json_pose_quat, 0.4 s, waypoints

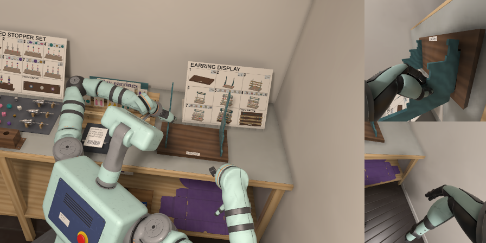R 357 -350 195, -23 13 -96, 84 -48 -26, 81, tips 13 -10 103, 18 89 104, 3 90 105. L 622 152 108, 58 35 -73, -44 89 7, 0, tips 14 -34 104, 18 -49 105, 2 -46 106. Base. Camera -275 -558 1089, 62 44 -65, 65 -75 11
{"right": {"position": [0.357, -0.350, 0.195], "rotation": [0.115, -0.857, -0.498, 0.066], "gripper": 0.081, "thumb": [0.013, -0.010, 0.103], "index": [0.018, 0.089, 0.104], "middle": [0.003, 0.090, 0.105]}, "left": {"position": [0.622, 0.152, 0.108], "rotation": [0.347, -0.199, 0.909, 0.117], "gripper": 0.000, "thumb": [0.014, -0.034, 0.104], "index": [0.018, -0.049, 0.105], "middle": [0.002, -0.046, 0.106]}, "base": [0.000, 0.000, 0.000]}

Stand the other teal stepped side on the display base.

{"right": {"rotation": [0.114, -0.857, -0.498, 0.067]}, "left": {"position": [0.622, 0.150, 0.107], "rotation": [0.347, -0.198, 0.909, 0.117], "thumb": [0.014, -0.049, 0.098], "index": [0.017, -0.040, 0.102], "middle": [0.003, -0.040, 0.103]}}
